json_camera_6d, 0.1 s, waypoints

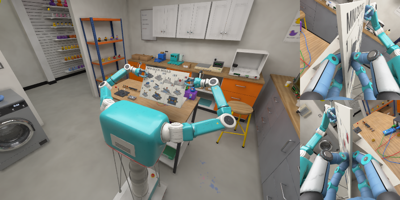R 300 -147 1040, -77 -14 63, 34 74 58, 0, tips 0 -9 119, 5 0 123, 0 5 124, -11 0 120. L -24 -237 1204, 91 37 -21, 7 -62 -78, 0, tips 0 9 120, 5 0 123, 0 -4 124, -11 0 120. Base. Camera 806, -1 -85 -52
{"right": {"position": [0.300, -0.147, 1.040], "rotation": [0.544, -0.657, 0.521, 0.341, 0.741, 0.579], "gripper": 0.000, "thumb": [0.000, -0.009, 0.119], "index": [0.005, 0.000, 0.123], "middle": [0.000, 0.005, 0.124], "ring": [-0.011, 0.000, 0.120]}, "left": {"position": [-0.024, -0.237, 1.204], "rotation": [0.416, -0.692, 0.589, 0.069, -0.622, -0.780], "gripper": 0.000, "thumb": [0.000, 0.009, 0.120], "index": [0.005, 0.000, 0.123], "middle": [0.000, -0.004, 0.124], "ring": [-0.011, 0.000, 0.120]}, "base": [0.000, 0.000, 0.000]}

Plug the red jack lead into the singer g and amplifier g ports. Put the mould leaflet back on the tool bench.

{"right": {"position": [0.304, -0.147, 1.047], "rotation": [0.546, -0.653, 0.524, 0.338, 0.745, 0.575], "gripper": 0.000, "thumb": [-0.001, 0.002, 0.113], "index": [-0.036, 0.003, 0.067], "middle": [-0.001, -0.038, 0.062], "ring": [0.023, 0.006, 0.088]}, "left": {"position": [-0.020, -0.238, 1.211], "rotation": [0.426, -0.685, 0.591, 0.069, -0.626, -0.776], "gripper": 0.000, "thumb": [-0.001, -0.004, 0.112], "index": [-0.034, 0.001, 0.078], "middle": [-0.001, 0.039, 0.057], "ring": [0.023, -0.010, 0.088]}, "base": [0.018, 0.000, 0.003]}
